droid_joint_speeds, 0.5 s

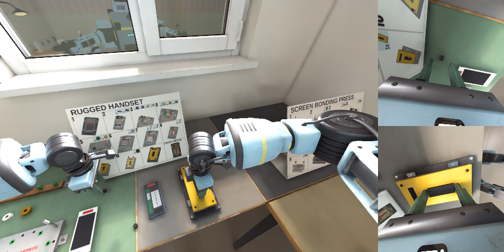R joints 111 21 -103 108 -98 77 -16, 418 -48 46, 0 0 -100, -97 -25 0, 67. L joints 97 64 -85 116 77 -83 -23, 434 313 47, 0 0 -100, -97 -24 0, 39. Torso joints 421. Base. Head -3 41. Camera 191 -4 537, 75 -4 -66, -5 -100 0

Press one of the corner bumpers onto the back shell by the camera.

[0.04, 0.01, 0.03, 0.02, 0.04, 0.03, -0.01, 0.38, 0.00, 0.00, 0.00, 0.00, 0.00, 0.00, 0.00, 0.65, 0.000, 0.000, 0.000, 0.000, 0.00, 0.00]
